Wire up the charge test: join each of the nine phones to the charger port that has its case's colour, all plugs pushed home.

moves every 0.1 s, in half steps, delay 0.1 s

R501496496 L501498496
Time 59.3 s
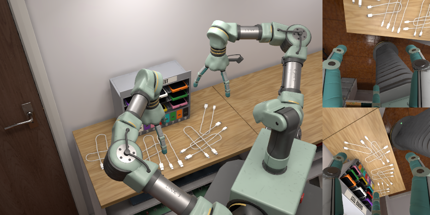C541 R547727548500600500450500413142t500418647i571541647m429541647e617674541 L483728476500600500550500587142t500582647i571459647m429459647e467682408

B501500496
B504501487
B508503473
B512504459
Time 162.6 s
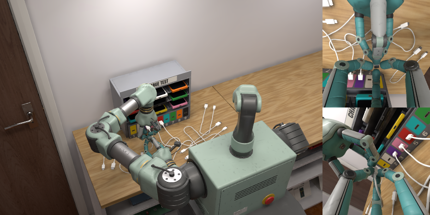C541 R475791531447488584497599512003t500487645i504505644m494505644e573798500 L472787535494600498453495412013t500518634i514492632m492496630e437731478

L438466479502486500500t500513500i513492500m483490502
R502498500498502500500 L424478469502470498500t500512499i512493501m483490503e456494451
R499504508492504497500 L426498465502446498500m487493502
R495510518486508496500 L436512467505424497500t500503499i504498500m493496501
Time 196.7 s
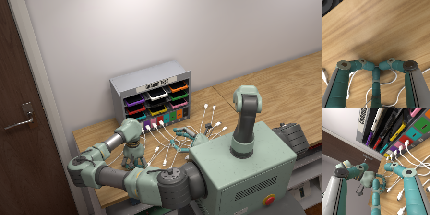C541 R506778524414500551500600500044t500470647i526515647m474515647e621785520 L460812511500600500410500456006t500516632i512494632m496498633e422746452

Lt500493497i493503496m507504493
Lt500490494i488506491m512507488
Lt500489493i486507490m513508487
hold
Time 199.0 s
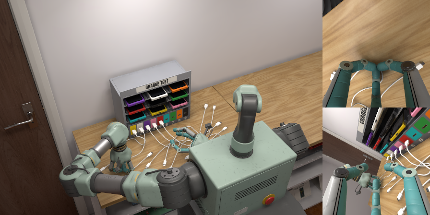C541 R505778524414500551500600500044t500470647i526515647m474515647e621785519 L443812504500600500410500455000t500511632i509496631m499499632e416745440

L468498483
hold
hold
hold
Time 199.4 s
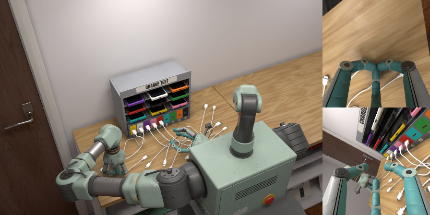C541 R505778524414500551500600500044t500470647i526515647m474515647e621785519 L439812502500600500410500456000t500511632i509496631m499499632e415745437

hold
R502492502500508500500 Lm513508488
R501486506500516500500 Lt500497496i494502494m505503493
R500478514500532500500 L502496498t500511501i508494499m487493499
R501470522500546500500 Lt500519502i518488501m475486501
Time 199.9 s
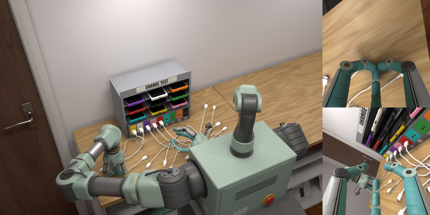C541 R506778525415500553500600500044t500470647i526515647m474515647e620786519 L439812502500600500410500456000t500511632i509496631m499499632e415745437

R500464528498556500500 L502494498t500521503i518489503m473485502
R500462528498560500500 L500490498t500513502
R501468524498552500500e397550441 L500478498m492495500
R503476519500540500500 L504462501t500501500m498499500
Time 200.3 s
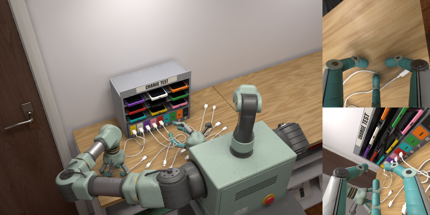C541 R505773529432500573500600499044t500470647i526515647m474515647e607796510 L439811502500600500410500456045t500532634i525486632m474485633e415744437

R505484511500524498500 L513444506500506500500t500499499i501499500
L528432514500516500500t500499498
L554438530500536500500
L582454546500556500500
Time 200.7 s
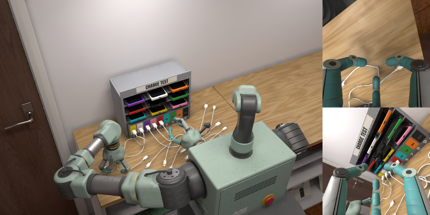C541 R506770532446501584500600499044t500470647i526515647m474515647e597800504 L440805503500600500409500458048t500532633i527484633m472484632e415741438

L606474562500572500500
L621486572500582500500
L622492576500584500500
L613494575500578500500
